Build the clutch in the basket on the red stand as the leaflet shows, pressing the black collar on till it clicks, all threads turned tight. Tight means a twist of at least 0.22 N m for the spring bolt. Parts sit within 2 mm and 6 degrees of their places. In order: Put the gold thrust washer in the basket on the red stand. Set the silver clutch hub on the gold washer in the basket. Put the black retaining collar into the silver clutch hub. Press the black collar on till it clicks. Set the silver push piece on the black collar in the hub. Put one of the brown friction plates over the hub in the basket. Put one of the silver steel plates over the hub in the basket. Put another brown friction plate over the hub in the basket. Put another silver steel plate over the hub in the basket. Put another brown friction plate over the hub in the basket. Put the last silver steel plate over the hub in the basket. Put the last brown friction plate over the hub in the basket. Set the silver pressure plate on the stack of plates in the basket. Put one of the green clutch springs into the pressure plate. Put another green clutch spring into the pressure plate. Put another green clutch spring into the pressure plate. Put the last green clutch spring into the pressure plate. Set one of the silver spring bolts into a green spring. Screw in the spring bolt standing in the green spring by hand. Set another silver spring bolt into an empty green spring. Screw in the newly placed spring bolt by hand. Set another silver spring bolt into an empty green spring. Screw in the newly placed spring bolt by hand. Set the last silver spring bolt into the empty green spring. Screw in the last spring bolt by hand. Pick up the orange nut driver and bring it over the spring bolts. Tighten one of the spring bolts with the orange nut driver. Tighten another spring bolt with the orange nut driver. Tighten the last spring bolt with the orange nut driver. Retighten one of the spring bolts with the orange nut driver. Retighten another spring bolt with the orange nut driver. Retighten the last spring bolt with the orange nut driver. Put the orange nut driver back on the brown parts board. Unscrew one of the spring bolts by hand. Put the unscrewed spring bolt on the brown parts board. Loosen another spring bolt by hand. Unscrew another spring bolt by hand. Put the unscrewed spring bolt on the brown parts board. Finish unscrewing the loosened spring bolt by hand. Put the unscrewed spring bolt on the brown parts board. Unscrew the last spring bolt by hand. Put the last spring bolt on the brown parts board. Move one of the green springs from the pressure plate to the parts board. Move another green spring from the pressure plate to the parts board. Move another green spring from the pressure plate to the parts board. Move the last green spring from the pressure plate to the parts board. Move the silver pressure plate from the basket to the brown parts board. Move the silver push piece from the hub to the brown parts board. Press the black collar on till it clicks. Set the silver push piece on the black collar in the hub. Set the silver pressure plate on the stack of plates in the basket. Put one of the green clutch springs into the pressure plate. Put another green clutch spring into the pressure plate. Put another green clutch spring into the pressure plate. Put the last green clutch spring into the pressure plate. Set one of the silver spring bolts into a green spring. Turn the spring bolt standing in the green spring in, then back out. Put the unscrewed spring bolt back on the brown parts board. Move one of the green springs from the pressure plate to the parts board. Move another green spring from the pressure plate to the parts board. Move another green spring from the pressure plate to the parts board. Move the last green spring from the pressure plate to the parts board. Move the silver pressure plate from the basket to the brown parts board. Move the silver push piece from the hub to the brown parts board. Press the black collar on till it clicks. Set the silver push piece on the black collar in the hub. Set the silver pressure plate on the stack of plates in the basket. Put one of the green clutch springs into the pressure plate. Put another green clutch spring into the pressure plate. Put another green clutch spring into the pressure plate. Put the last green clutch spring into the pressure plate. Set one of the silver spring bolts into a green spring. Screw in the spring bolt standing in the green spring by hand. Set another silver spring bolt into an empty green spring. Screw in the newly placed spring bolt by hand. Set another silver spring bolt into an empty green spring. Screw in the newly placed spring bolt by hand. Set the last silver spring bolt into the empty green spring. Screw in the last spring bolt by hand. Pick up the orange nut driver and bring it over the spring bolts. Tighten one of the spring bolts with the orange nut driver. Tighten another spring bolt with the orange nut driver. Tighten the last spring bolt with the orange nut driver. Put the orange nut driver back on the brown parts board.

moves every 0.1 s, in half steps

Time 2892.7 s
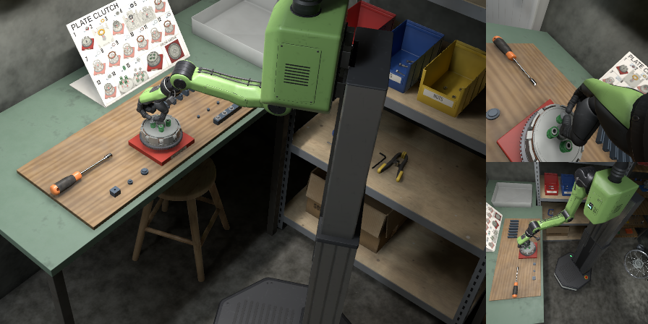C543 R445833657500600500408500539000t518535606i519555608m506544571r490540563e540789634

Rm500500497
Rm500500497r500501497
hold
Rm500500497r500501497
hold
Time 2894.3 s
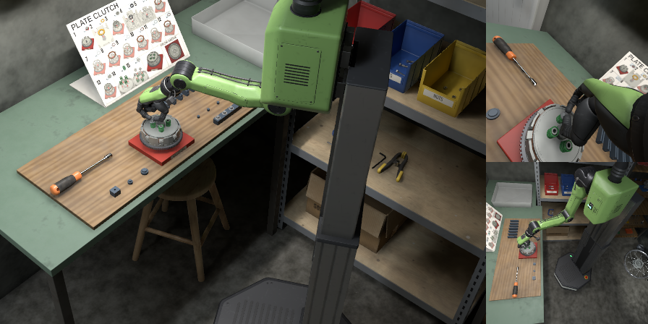C543 R445833657500600500408500539000t518535605i519556608m506545564r490543556e540789634

Rt501498500m500500503
Ri499502500r500500502
Rt502499500m500500502
Rt501500500i499499500r500500501
Rt501502499i500496499m500500502r500500501
Rt500506498i501492498
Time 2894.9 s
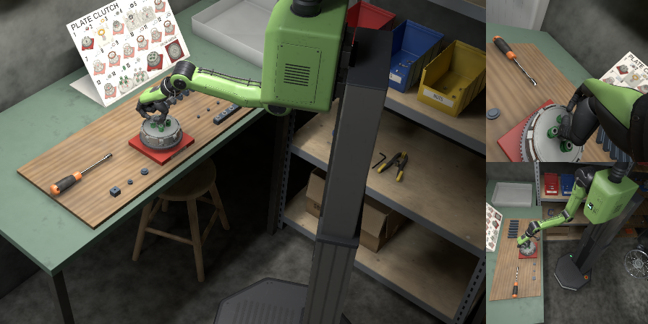C543 R445833657500600500408500539003t519533605i518559608m506544568r490542560e540789634

Rt500508498i502490497r500500501
Rt498507499
Rt498507498
Rt498507497i501493497
Rt498507496m500500501r500499501
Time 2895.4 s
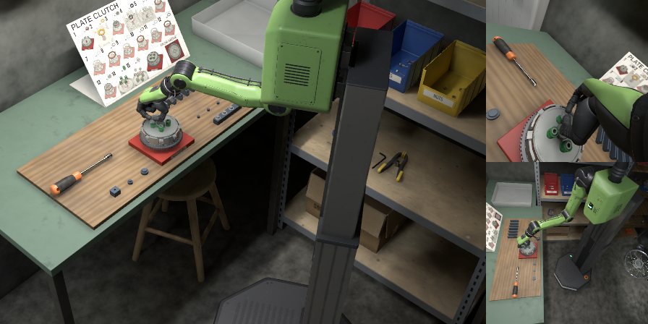C543 R445833657500600500408500539000t518535607i519555608m506545569r490542561e540789634

Rt498508496i502492496
Rt497508496
Rt498509496
Rt498509497i500491496
hold
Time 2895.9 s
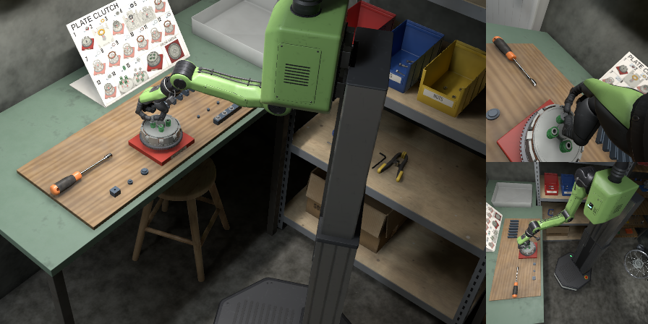C543 R445833657500600500408500539000t514536606i523555609m506545569r490541561e540789634

Rt496501499i502498499
Rt495499499i502502499
Rt496498499i502503500
Rt500497500i500504500
Rt506497500i496504500
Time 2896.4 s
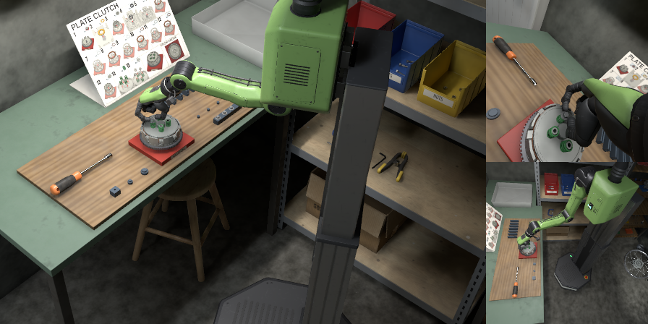C543 R445833657500600500408500539000t508535606i527556608m506545569r490541561e540789634

Rt510497500i492504500
Rt510498500i493503500
Rt506500500i496499500
Rt502504499i499494499
Rt500508498i501490498
